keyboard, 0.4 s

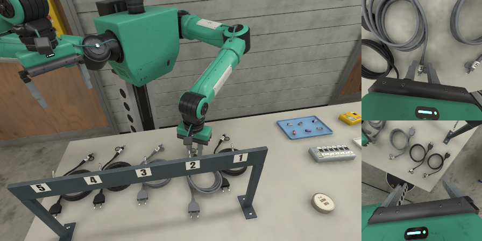R -322 242 452, 0 100 0, -69 0 -72, 110. L 15 541 492, 0 100 0, -91 0 41, 28. Camera 568, -4 62 78, 100 7 0

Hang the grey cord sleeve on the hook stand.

L> f13 s1
